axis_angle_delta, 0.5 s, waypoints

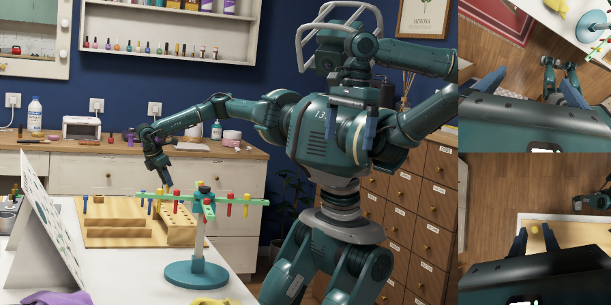R 228 -616 80, -49 0 -87, 0 100 0, 31. L 297 349 418, 0 0 -100, 0 -100 0, 110. Base. Camera 1265 1336 603, -54 -82 -17, -84 54 10

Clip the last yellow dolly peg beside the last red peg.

right position: 0.0 0.0 -0.4; rotation: -0.09 -1.00 0.03 0.2; gripper: 0.0
